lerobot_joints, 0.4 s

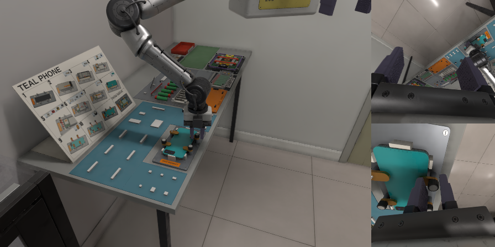R joints 34 72 -88 116 46 -55 74, 275 -377 850, 0 0 -100, 27 96 0, 24. L joints 99 8 -81 96 100 -99 90, 444 -66 1290, 0 0 -100, 0 -100 0, 94. Torso joints 490. Base. Camera 1007 -599 1413, -80 20 -56, 24 97 0
{"right_j1.pos": 33.8, "right_j2.pos": 71.9, "right_j3.pos": -87.7, "right_j4.pos": 116.0, "right_j5.pos": 45.8, "right_j6.pos": -54.8, "right_j7.pos": 74.2, "right_grip.pos": 25, "left_j1.pos": 98.6, "left_j2.pos": 7.9, "left_j3.pos": -81.5, "left_j4.pos": 96.0, "left_j5.pos": 99.7, "left_j6.pos": -98.6, "left_j7.pos": 89.5, "left_grip.pos": 100, "t1.pos": 490.3, "forward.pos": 0.0, "left.pos": 0.0, "turn_left.pos": 0.0}

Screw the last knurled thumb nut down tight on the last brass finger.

{"right_j1.pos": 34.3, "right_j2.pos": 73.0, "right_j3.pos": -87.4, "right_j4.pos": 118.2, "right_j5.pos": 45.9, "right_j6.pos": -56.5, "right_j7.pos": 73.9, "right_grip.pos": 25, "left_j1.pos": 98.6, "left_j2.pos": 7.9, "left_j3.pos": -81.5, "left_j4.pos": 96.0, "left_j5.pos": 99.7, "left_j6.pos": -98.6, "left_j7.pos": 89.5, "left_grip.pos": 100, "t1.pos": 490.3, "forward.pos": 0.0, "left.pos": 0.0, "turn_left.pos": 0.0}
